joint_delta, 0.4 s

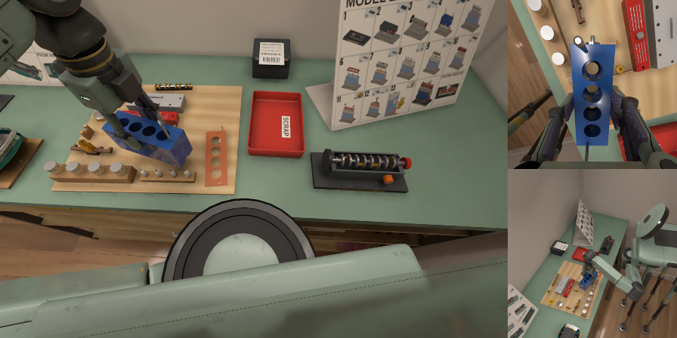R joints -99 109 62 124 59 100 -94, 517 176 127, 1 0 -100, 88 -47 0, 54. Torso joints 557. Base. Head -8 61. Camera 221 -9 448, 48 -7 -88, -15 -99 0

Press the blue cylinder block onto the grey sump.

R617486412558436536668490 T501 B500500500
